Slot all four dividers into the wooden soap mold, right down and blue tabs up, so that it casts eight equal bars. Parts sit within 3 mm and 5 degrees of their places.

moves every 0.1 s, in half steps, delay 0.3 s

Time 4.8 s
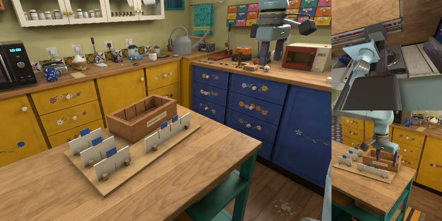C526 R569532381500600500578500563072e563476300

hold
B500495500
B500482500
B500467500
B500458500
B500457500
B500465500
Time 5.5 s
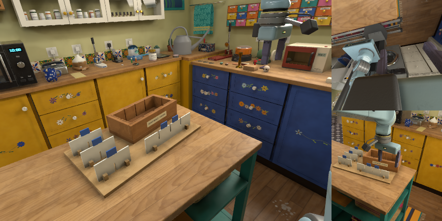C526 R574532385500600501578500563072e568476304

B500480500
hold
hold
hold
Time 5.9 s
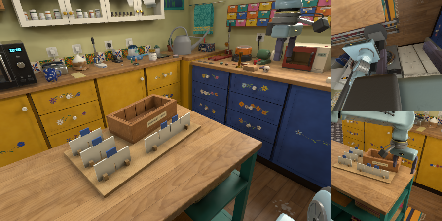C526 R586532395500600500578500563072e580476314

hold
hold
hold
R484506502500508500460
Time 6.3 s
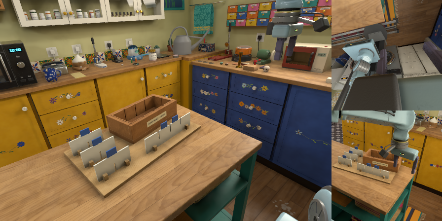C526 R586532395500600500578500563072e580476313

R466516503500516500460
R448524506500526500460
R436528508500532500460
R430530508500534500471
R430532508500536500500
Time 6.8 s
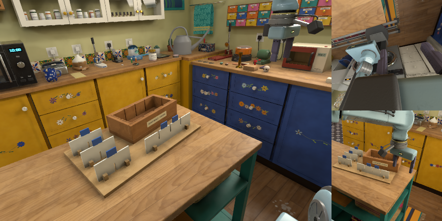C526 R581534395500600500583500556056e579476314

R432532508500536500500
R429534509500536500500
R428532507500536500500
R428532507500536500500
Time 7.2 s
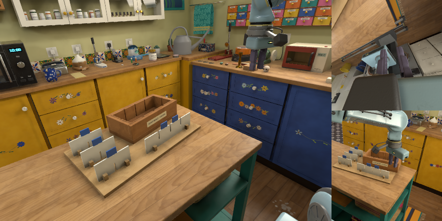C526 R565541397500600500595500531020e576477318

R429532509500536500500
R429532509500536500500
R429530509500536500500
R430532508500536500500
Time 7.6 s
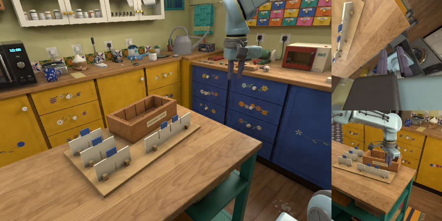C526 R549548399500600500600500504020e573479324

R430532508502536501500
R428532507502536501500
R430532508500536500500
R429532509500536500500
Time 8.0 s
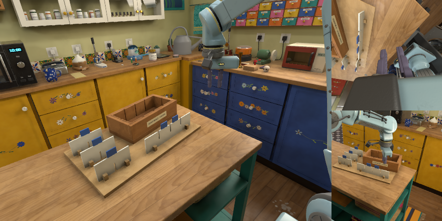C526 R534555401500600500597500477020e567482331

R429532509500536500500
R430534508500534500500
R439538507500530500500
R449542507502526501500
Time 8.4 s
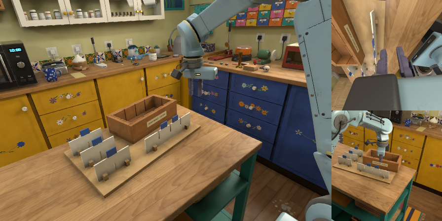C526 R518562403501600500587500451020e559486338

R470536505501516503500
R489526500e498508514
R500514500500500500500
R500506500
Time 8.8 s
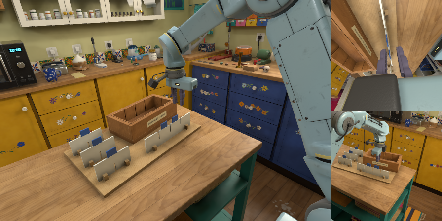C526 R506570404501600500576500435020e552490343

hold
hold
hold
R501514498
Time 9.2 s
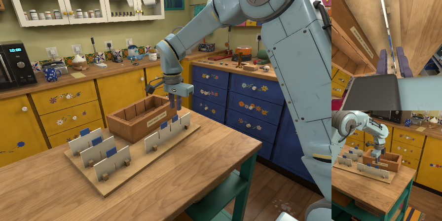C526 R505574404500600500574500433020e552492345

R502528494
R502540494
R503546493
R502546494
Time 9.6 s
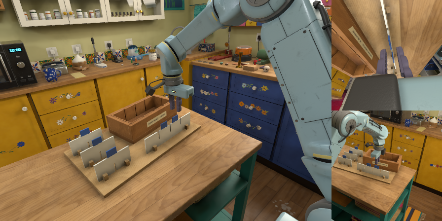C526 R505576404500600500574500433020e551492345

R502538496
R503526499
R503514499
R501506498
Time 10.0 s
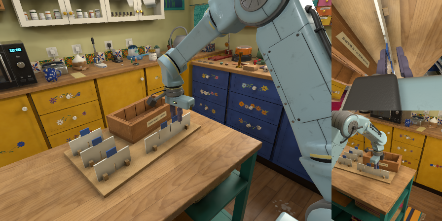C526 R505585402500600500574500433020e550493347

hold
hold
R500500500500500500480
hold
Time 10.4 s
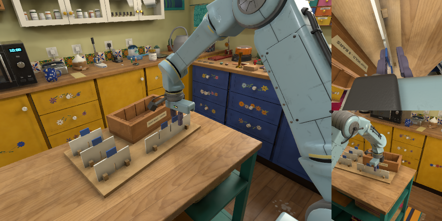C526 R506588402500600500574500433020e550494348

hold
hold
hold
hold
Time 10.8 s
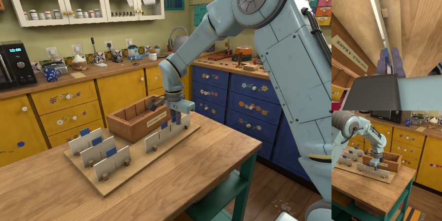C526 R506588402500600500574500433006e550494348

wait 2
R500496500
R500486500e502486501
R500470500e502468501
R500456500e502458501
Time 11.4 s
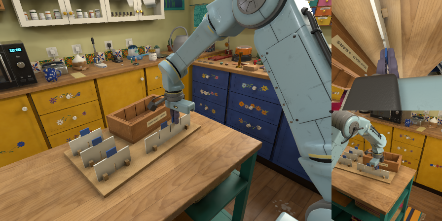C526 R506588402500600500574500433004e550494348

R500448500e502454496
R500448500e502454496
R500454500e501456498
R500460500e500458500
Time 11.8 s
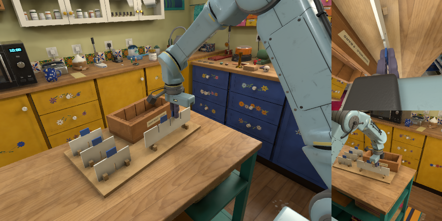C526 R506579402500600500574500433004e550486348

R500458500e500458500
R500458500e500458500
R500464500e499460502
R500474500e498464506
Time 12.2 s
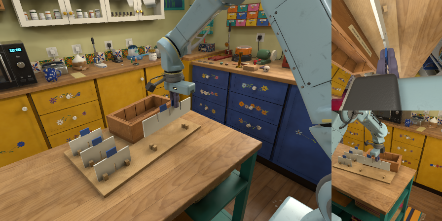C526 R506569402500600500574500433004e550476348

Re498480504
hold
hold
hold
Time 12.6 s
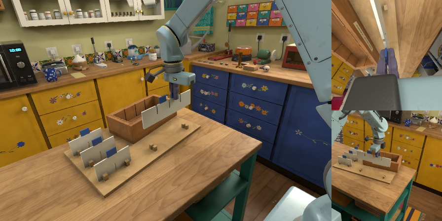C526 R506563402500600500574500433004e550470348

hold
R492490510
R480482522
R461486542500496500500
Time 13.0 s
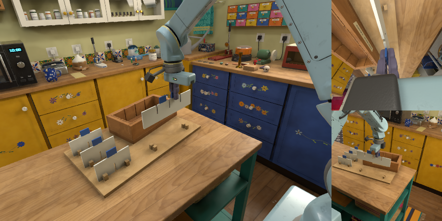C526 R506563402500600500574500433004e550470349

R442494562502494501500
R432500576502494501500
R433500574500494500500
R437500569500494500500
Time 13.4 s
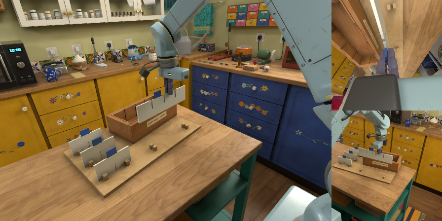C526 R497561411500600500576500435004e545475354

R438502565
R450510553502496501500
R462520538
R477520525
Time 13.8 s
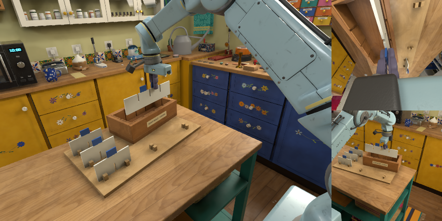C526 R485561425500600500578500437004e536488362

R491516511
R501508503
hold
R500500500
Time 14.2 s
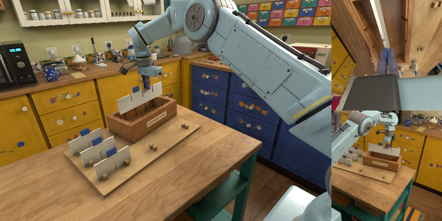C526 R478565433500600500579500439004e528502369

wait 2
R498510499
R499518497497500501500
R499520497
R500518500500500500500
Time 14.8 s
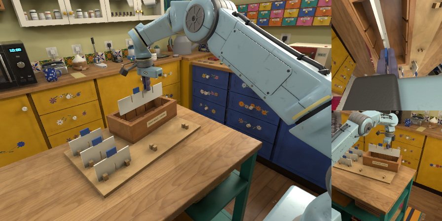C526 R478565433500600501579500439004e528503369

R500520500e506508507
R500524500
R502528501
R498530499
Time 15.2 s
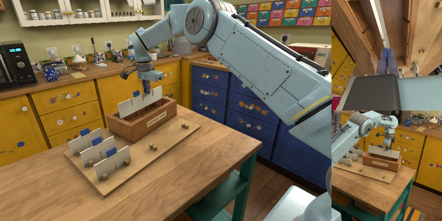C526 R478570432500600500579500439004e528504370

R498532499
R500534500
R500532500
R500528500
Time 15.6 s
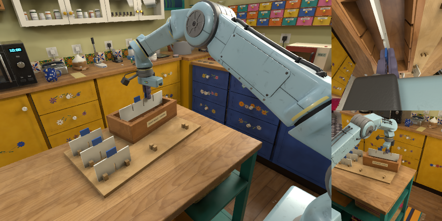C526 R478575432500600500579500439004e528506371

R500520500
R500512500
hold
R500502500
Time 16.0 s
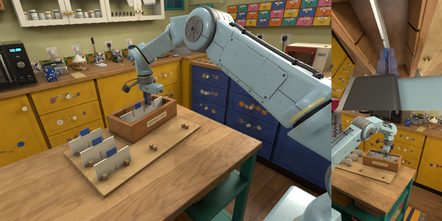C526 R478583432500600500579500439004e528509372

hold
hold
R500502500500500500510
R500502500500500500507
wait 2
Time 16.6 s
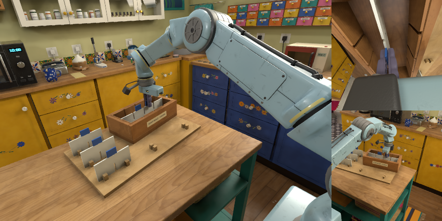C526 R478584432500600500579500439004e528509372

R497488501500500500507
R494470504
R491446501
R486424492
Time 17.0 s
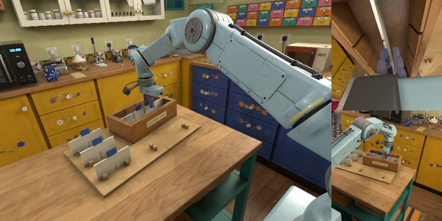C526 R478584432500600500579500439013e528509372

R468430472500502500500
R442462446500504500500
R423492429500504500500
R417502422
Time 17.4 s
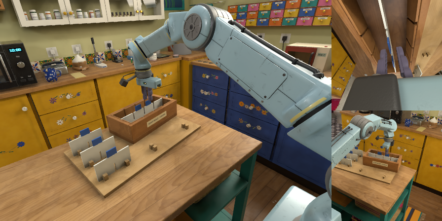C526 R475571431500600500579500438020e526504368

R419502423500502500500
R419502423500504500500e458502465
R419502423e457508467
R420504426500502500500e453516463
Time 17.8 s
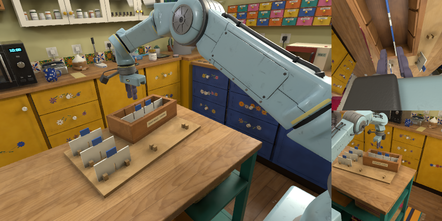C526 R461568418500600500577500437020e519503362

R420504426500504500500e450522460
R419502423e448526459
R426506428502502501500e450530464
R432514435502502501500
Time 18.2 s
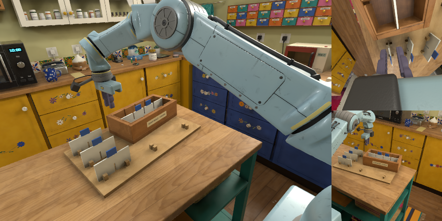C526 R441569399500600500576500435020e505506352

R452522454500502500500
R476526479
R493522495
R500512500
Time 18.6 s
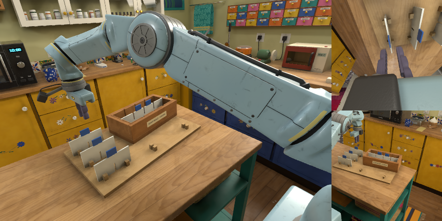C526 R425571384500600501574500433020e496513344

hold
hold
hold
R501514498
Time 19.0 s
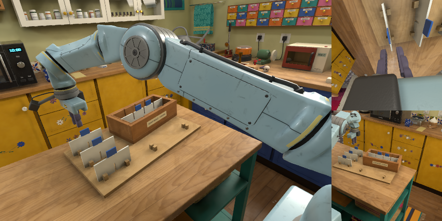C526 R423575382500600501574500433020e495515344

R503528499
R505538498
R505544498
R503542497
